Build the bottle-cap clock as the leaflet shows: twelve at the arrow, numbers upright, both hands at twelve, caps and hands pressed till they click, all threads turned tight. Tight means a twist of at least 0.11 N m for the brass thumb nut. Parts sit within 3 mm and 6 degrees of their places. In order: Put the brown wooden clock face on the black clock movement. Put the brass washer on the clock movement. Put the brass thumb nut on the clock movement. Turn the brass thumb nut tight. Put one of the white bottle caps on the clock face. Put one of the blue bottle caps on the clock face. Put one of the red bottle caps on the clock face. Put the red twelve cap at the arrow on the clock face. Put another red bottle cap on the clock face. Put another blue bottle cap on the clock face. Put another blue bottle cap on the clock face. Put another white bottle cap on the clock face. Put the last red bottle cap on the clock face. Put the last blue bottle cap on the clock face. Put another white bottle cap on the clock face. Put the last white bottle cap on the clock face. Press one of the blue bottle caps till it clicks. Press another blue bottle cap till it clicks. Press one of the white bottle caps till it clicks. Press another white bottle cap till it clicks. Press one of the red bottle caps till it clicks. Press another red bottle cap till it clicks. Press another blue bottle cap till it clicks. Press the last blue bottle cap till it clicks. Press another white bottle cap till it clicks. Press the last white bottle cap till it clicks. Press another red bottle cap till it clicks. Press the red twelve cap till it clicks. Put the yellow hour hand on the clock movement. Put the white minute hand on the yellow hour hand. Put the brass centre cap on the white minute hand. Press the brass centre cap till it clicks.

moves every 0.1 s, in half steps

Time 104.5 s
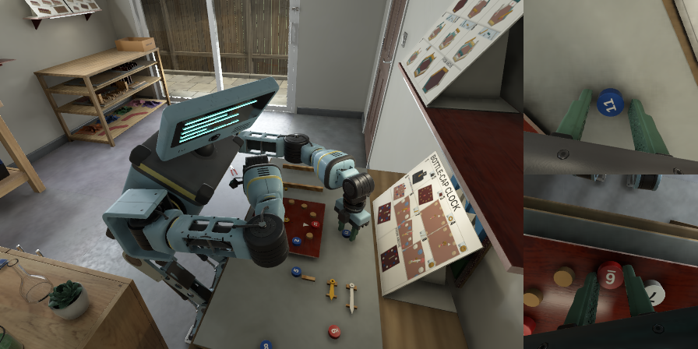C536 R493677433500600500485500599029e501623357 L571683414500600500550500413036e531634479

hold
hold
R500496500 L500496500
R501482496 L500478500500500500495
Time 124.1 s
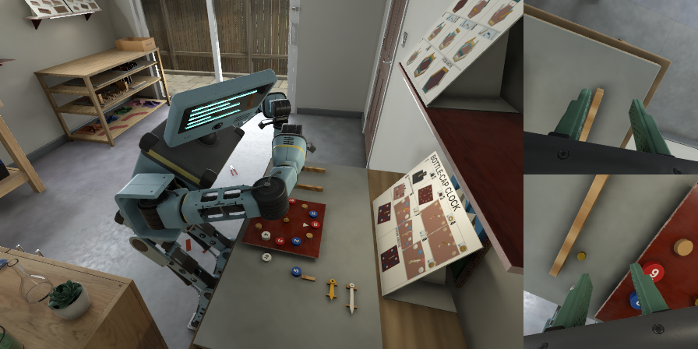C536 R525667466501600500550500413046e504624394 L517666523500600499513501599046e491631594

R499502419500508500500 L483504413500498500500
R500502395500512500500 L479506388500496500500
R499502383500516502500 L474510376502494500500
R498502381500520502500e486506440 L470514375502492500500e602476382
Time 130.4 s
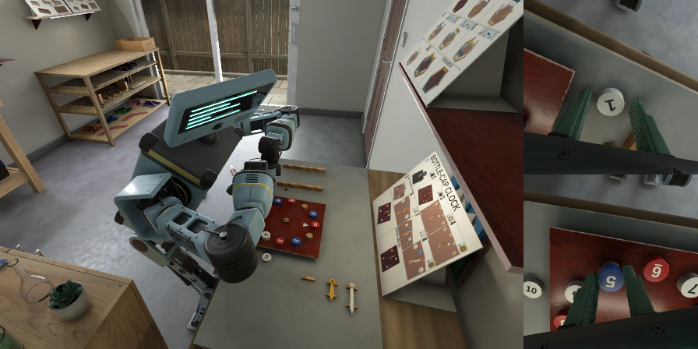C536 R493675420500600500487500599029e482619344 L505683476500600500505500600046e529633548

R500522500
R500520500
R500512500
hold
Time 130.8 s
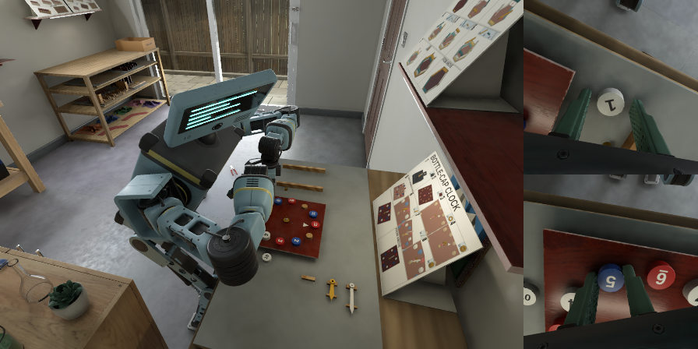C536 R493678420500600500487500599029e482621344 L505683476500600500505500600046e529633548

hold
R500504500500500500510 L500500500500500500479
R500504500500500500508
hold
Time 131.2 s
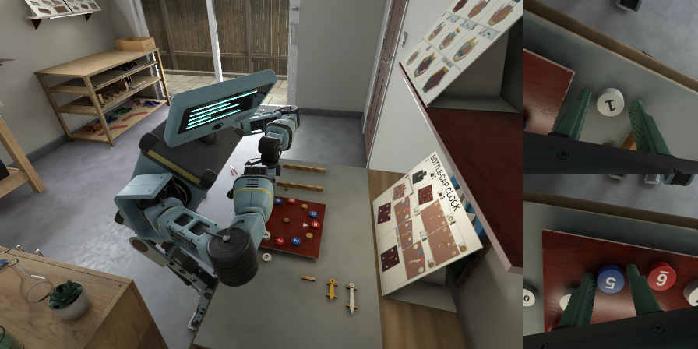C536 R493679420500600500487500599037e482621344 L505683476500600500505500600046e529633548

hold
hold
hold
hold
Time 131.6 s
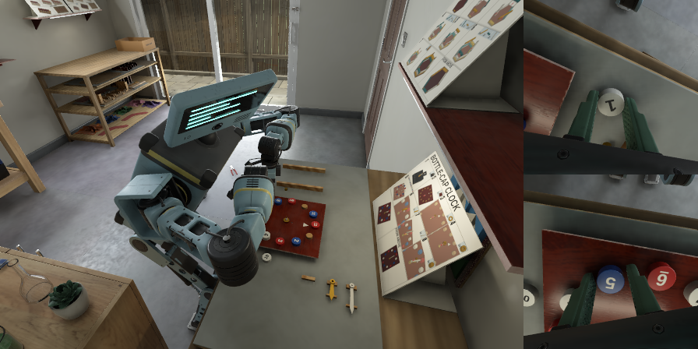C536 R493678420500600500487500599037e482621344 L505683476500600500505500600030e529632548

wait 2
L500500500500500500495
R500488500 L500490500
R500466500 L500468500
R496446483 L508452485500504500500
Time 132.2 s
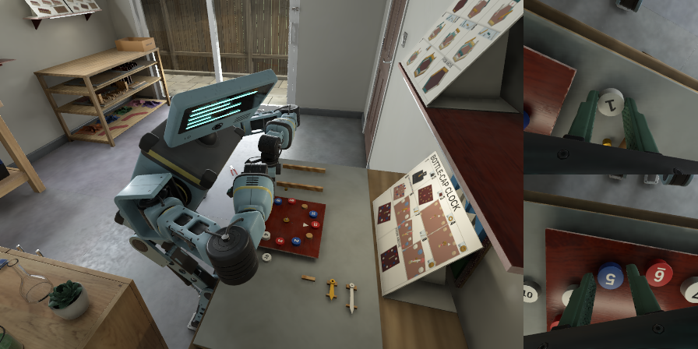C536 R493675420500600500487500599037e482619344 L505680476500600500505500600029e529631548

R490434454 L522450457500512500500
R484440421e426482438 L534456428500520500500e517470432
R480456396e401498422 L543466407500526500500e517476416
R477478388e391518423 L546478397500530500500e514486407
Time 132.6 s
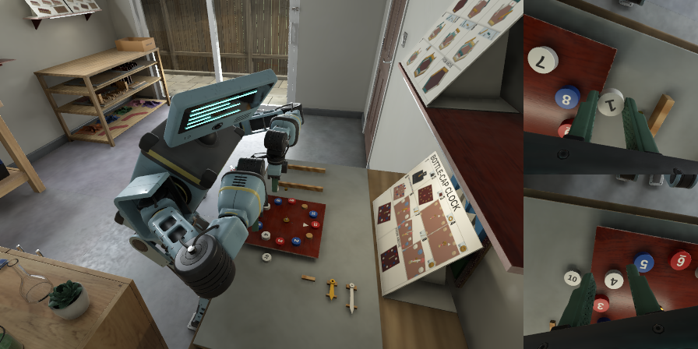C536 R490663405501600500487500599037e467616332 L512670462500600500518500598029e532625535

R477496388500500502500e386530430 L548486393500530500500
R480510405 L550490394498530498500
R485520433 L553494392498530498500
R493520465 L553498392498530500500
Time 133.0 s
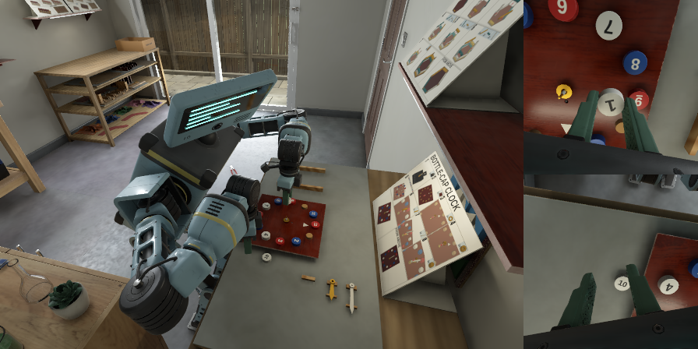C536 R486664385500600500487500599037e446623320 L522667439500600501540500592029e533624514

L553502392498532500500
R500504498 L550508394498530498500e477496402
L550512398498530498500
L542514415498526498500
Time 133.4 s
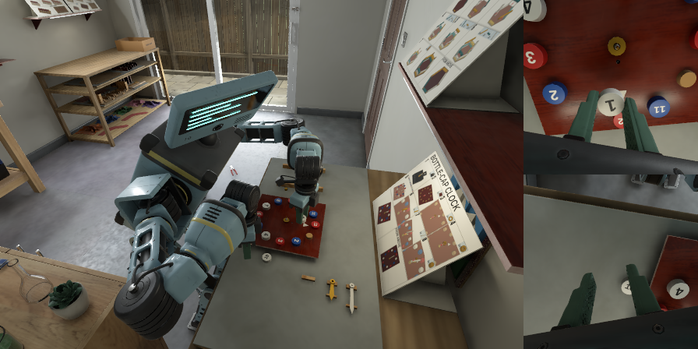C536 R485666383500600500487500599037e444624319 L533669416499600501560500580029e528624491

L530518439498518498500
L519518466
L508510487
L502504498500502500500
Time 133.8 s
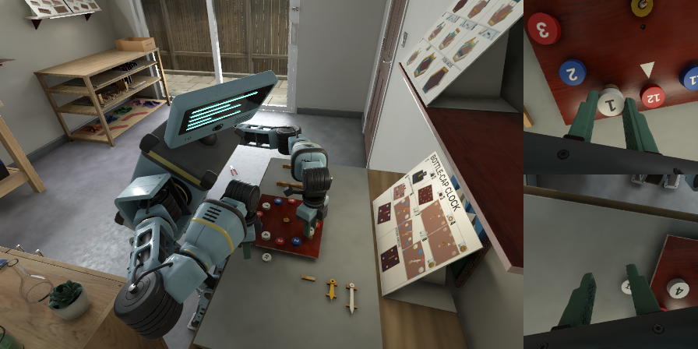C536 R485666383500600500487500599037e444624319 L537671407500600500566500575029e524626482

hold
L500500500500500500500
L500502500
L500508500
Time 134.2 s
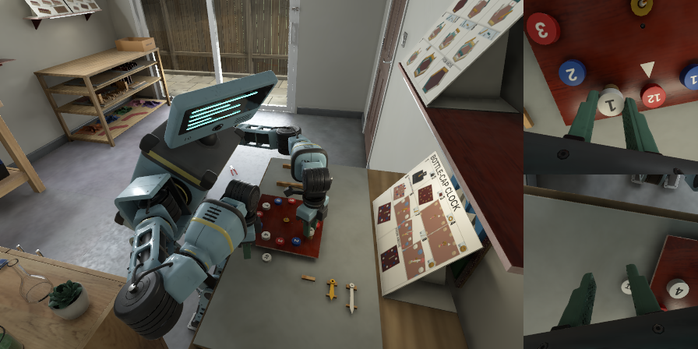C536 R485666383500600500487500599037e444624319 L537672407500600500567500575029e524626482

L500516500500502500500
L500520500
L500522500
L500522500
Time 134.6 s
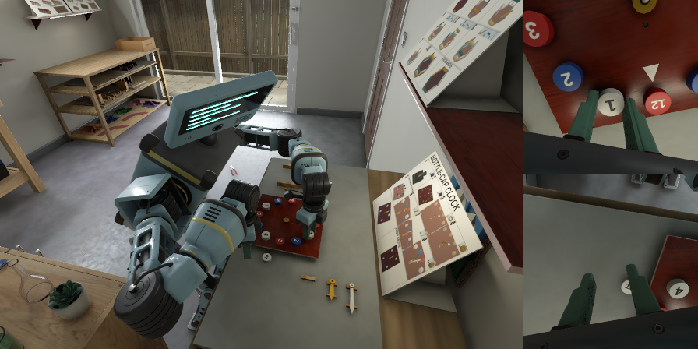C536 R485666383500600500487500599037e444624319 L537676407500600500567500574029e524629482

L500518500
hold
hold
hold
R500500500502498500509 L500506500500500500510
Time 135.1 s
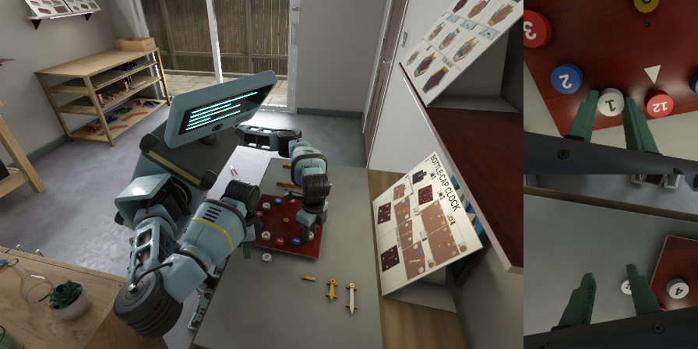C536 R485666383500600500487500599037e444624319 L537677407500600500567500574029e524630483

L500506500500500500508
R502500500500500500500
hold
R508504503500490500500 L500488502
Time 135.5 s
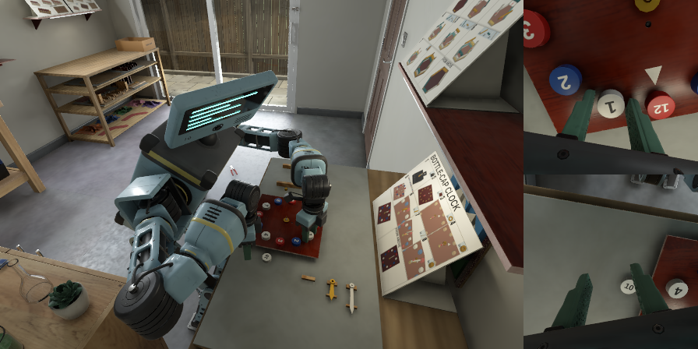C536 R486666383500600500486500599046e444624319 L537678407500600500567500574037e524630483

R521510509500474500500 L500468502
R532516514500450500500e535498513 L508454517500494500500
R538520517500422500500 L520448547500486500500
R538522517500406502500 L532452577500480500500e527472570
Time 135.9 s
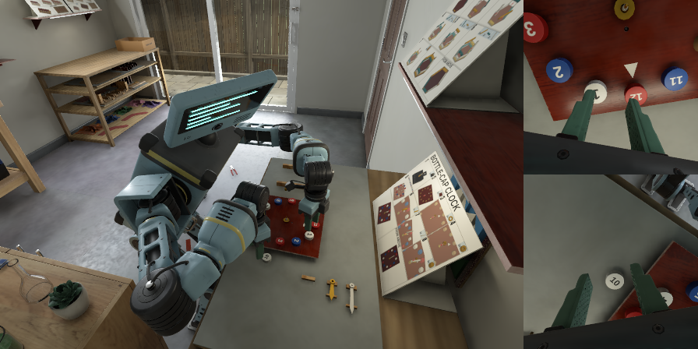C536 R493669386500600500444500583046e451625321 L540668414500600500562500578037e526626487

R534522515502398502500 L538464596500476500500e530478591
R530520514502398500500 L541476604500474500500e529490599
R529522512502402500500 L542482607500472502500e523498600
R523528509500418500500 L544486609500472502500e515496599
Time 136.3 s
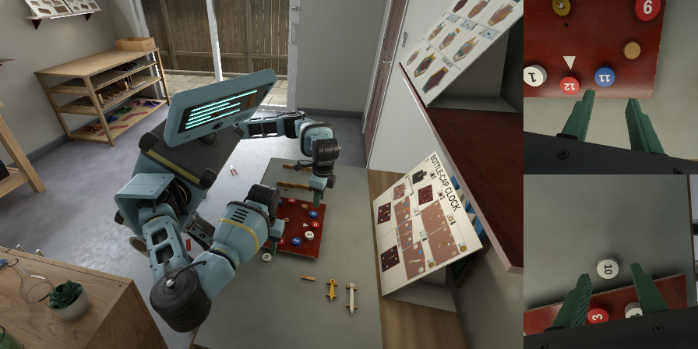C536 R499674389500600500403500524046e458628324 L549662437500600499545501589037e532623508

R515538506500444500500 L544492611502472500500e510498594
R508542503500470500500 L544492609502472500500e502498591
R502540502 L544494607502472500500
R498528502 L544502609502472500500
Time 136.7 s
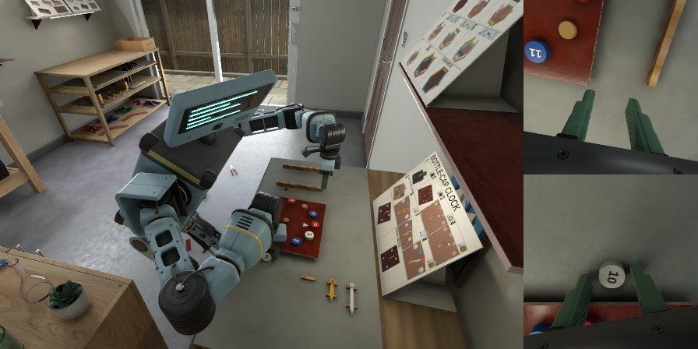C536 R501683390499600500400499504046e460633325 L559661461500600500525500597037e533623529

R500510500500500498500 L544500609500472500500
L542506609500472500500e483504580
L541510604500472500500
L535514587500478500500
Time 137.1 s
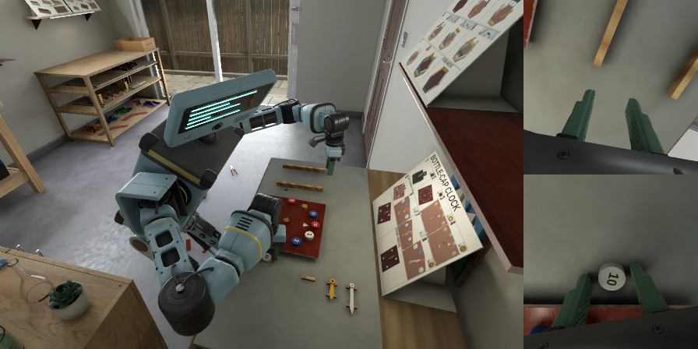C536 R501683390500600500400500504046e460633325 L568663484500600499505501600037e529624546

L524518562502484500500
L514514534502492500500
hold
L502502500
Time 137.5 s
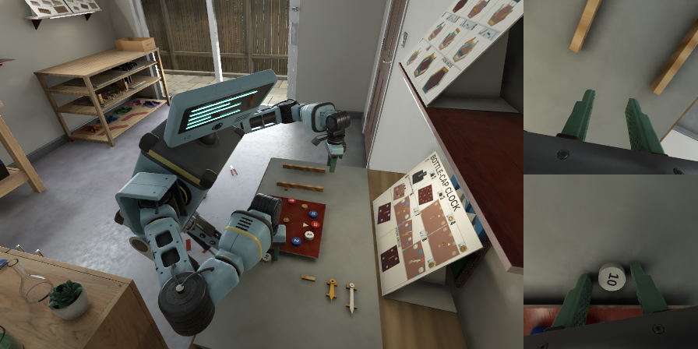C536 R501683390500600500400500504046e460633325 L570665490500600500500500600037e528627552

L500500498500500500500
L500500500
R500500500500500500479
hold
